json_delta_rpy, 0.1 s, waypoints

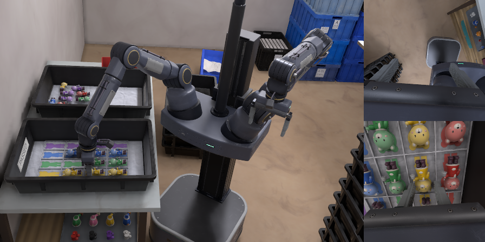R 560 -297 32, -1 0 -100, 80 60 0, 40. L 301 301 375, 0 0 -100, 0 -100 0, 110. Base. Camera 1458 532 1184, -73 -35 -59, -50 86 9

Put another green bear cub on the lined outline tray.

{"right": {"position": {"x": -0.8, "y": -0.2, "z": 14.7}, "rotation": {"roll": 0.2, "pitch": -0.1, "yaw": -0.3}}, "left": {"position": {"x": 0.1, "y": 0.1, "z": 0.0}, "rotation": {"roll": 0.0, "pitch": -0.1, "yaw": 0.0}}, "base": {"forward": -0.2, "left": 0.0, "turn_left": 0.0}}
